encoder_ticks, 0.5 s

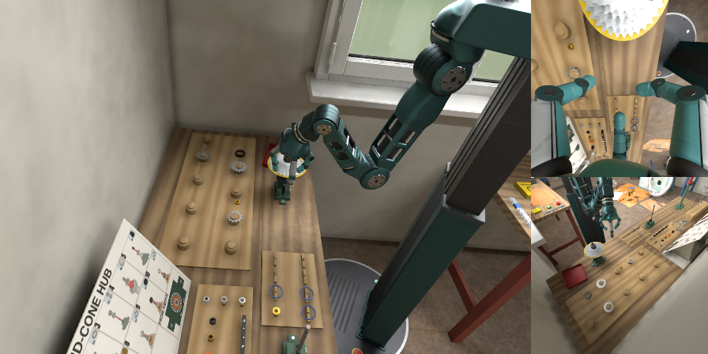R joints -35 7 135 -27 -107 -155, 370 142 221, 0 -1 -100, -99 11 0, 62, tips 0 -48 153, 30 17 141, -30 17 141. Torso joints 728. Base. Camera 148 937 914, 27 -70 -66, -89 -44 11
1654,2129,3580,1745,826,280,62,0,-48,153,30,17,141,-30,17,141,728,0,0,2048

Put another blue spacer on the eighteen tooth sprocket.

1441,2112,3437,1738,957,386,40,0,-32,145,22,12,134,-22,12,134,728,0,0,2048
